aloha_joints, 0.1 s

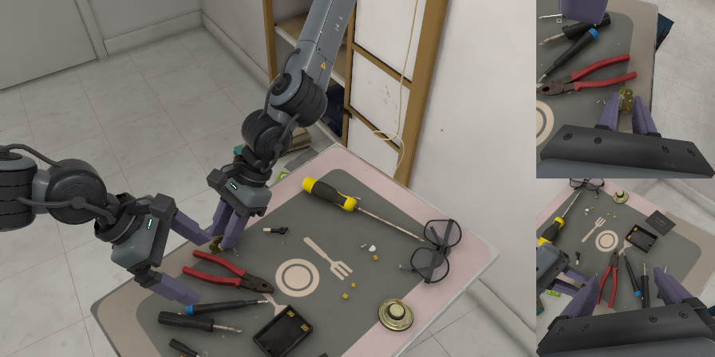R joints 19 38 -67 103 -25 -35 -138, 365 -33 114, 30 49 -82, 85 -52 0, 94. L joints 12 37 -70 91 -24 -20 -164, 263 45 20, 10 -57 -82, -99 -16 0, 26. Torso joints 465. Base. Camera 768 -78 686, -63 28 -72, 48 88 -8
[0.209, 0.640, -1.230, 1.590, -0.423, -0.345, -2.857, 0.28, 0.336, 0.660, -1.173, 1.794, -0.430, -0.604, -2.411, 1.00, 0.465, 0.000, 0.000, 0.000]

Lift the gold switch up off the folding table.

[0.209, 0.640, -1.230, 1.590, -0.423, -0.345, -2.856, 0.00, 0.336, 0.660, -1.173, 1.794, -0.430, -0.604, -2.411, 1.00, 0.465, 0.000, 0.000, 0.000]
